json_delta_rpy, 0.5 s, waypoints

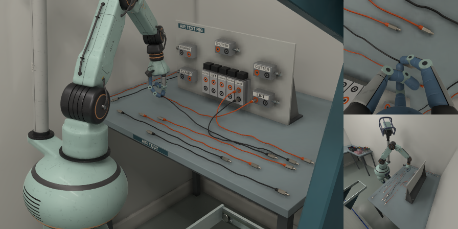R 426 178 81, -1 -13 -99, 9 99 -13, 14, tips 0 27 99, 10 1 143, -8 2 143. Base. Camera -644 -1115 778, 59 68 -43, 74 -67 -4

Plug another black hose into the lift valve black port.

{"arm": {"position": {"x": 22.8, "y": -36.2, "z": 37.0}, "rotation": {"roll": 3.6, "pitch": -0.4, "yaw": -27.8}, "grip": 0.00, "thumb": {"thumb_x": 0.0, "thumb_y": 0.4, "thumb_z": 0.4}, "index": {"index_x": -8.1, "index_y": 0.3, "index_z": -3.4}, "middle": {"middle_x": 11.4, "middle_y": -2.1, "middle_z": -6.8}}, "base": {"forward": 0.1, "left": 0.0, "turn_left": 0.0}}
